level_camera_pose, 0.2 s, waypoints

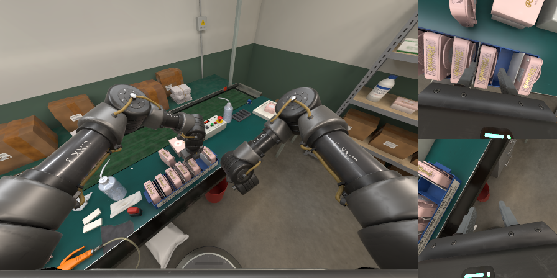R 138 611 340, 8 84 54, 99 0 -16, 50. L -97 629 456, -16 97 19, 77 0 64, 50. Base. Head 0 46. Camera 748, 0 72 70, 100 0 0
R534653335508584554599500484050 L476657364484597519577500564050 B500500500 E500500

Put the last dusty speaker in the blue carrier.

R535653335508584554599500484051 L476655364484597518576500565050 E499500
